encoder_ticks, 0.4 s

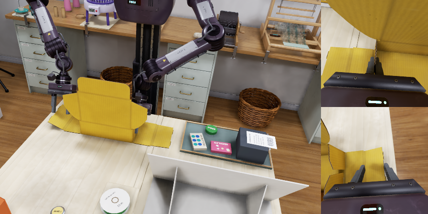R joints 57 62 -97 100 -22 -32 109, 513 -271 45, 53 5 -85, -1 -100 -7, 57. L joints 61 27 -101 85 -34 -48 127, 550 73 33, 57 0 -83, 0 -100 0, 2. Torso joints 907. Base. Camera 1446 263 804, -81 -8 -57, -15 99 8
2695,2750,944,3182,1798,1688,3290,57,2745,2357,901,3011,1666,1499,3491,2,907,0,0,2048

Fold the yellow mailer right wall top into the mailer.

2703,2746,957,3197,1777,1687,3304,56,2739,2346,905,2982,1652,1531,3485,0,906,0,0,2048
